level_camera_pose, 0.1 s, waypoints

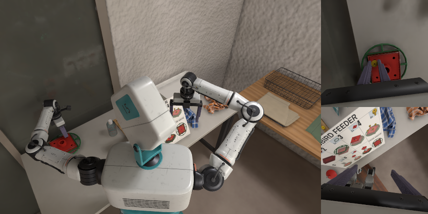R 128 821 766, 0 100 0, 100 0 -6, 128. L -624 1052 849, 0 100 0, 63 0 -77, 24. Base. Camera 1120, 0 69 72, 100 0 0
R532705442500600500600500494128 L344763462500600500563500423024 B500500500

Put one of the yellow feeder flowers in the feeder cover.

L344764462500600500564500423000 B499500500
